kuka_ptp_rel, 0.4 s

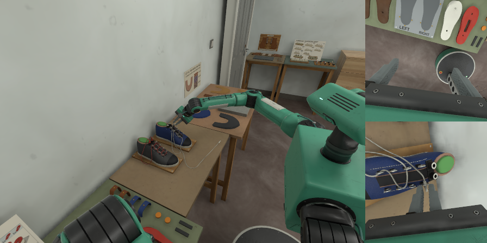R joints 91 49 -90 88 62 -61 -40, 787 -327 140, 65 -2 -76, 76 -6 65, 12. L joints 165 70 -139 94 112 -112 19, 455 533 368, 0 0 -100, 0 -100 0, 110. Torso joints 535. Base. Camera 314 599 817, 35 -76 -54, -91 -41 -2

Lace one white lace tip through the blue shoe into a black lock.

R: PTP_REL {A1 -0.42, A2 0.61, A3 0.31, A4 -0.44, A5 0.74, A6 1.17, A7 -1.32}
